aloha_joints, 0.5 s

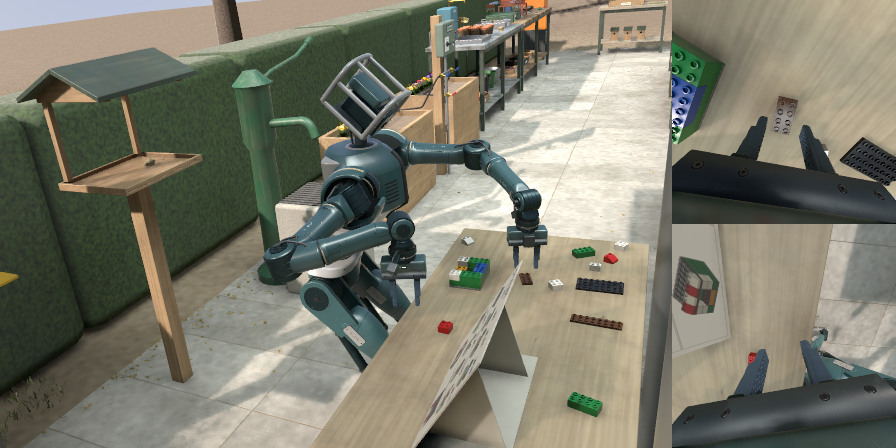R joints 116 114 -107 135 -92 102 -76, 235 -425 136, 1 0 -100, -99 -14 -1, 46. L joints 90 1 -105 62 -82 77 -20, 522 -27 54, -1 1 -100, 99 17 -1, 46. Torso joints 298. Base. Camera 538 -1749 917, -31 87 -38, 95 29 -10
[1.574, 0.016, -1.838, 1.079, -1.435, 1.347, -0.353, 0.41, 2.030, 1.990, -1.865, 2.363, -1.610, 1.782, -1.320, 0.41, 0.298, 0.000, 0.000, 0.000]

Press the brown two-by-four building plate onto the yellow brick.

[1.533, 0.007, -1.858, 1.057, -1.459, 1.311, -0.355, 0.41, 2.030, 1.990, -1.865, 2.363, -1.610, 1.782, -1.320, 0.41, 0.298, 0.000, 0.000, 0.000]
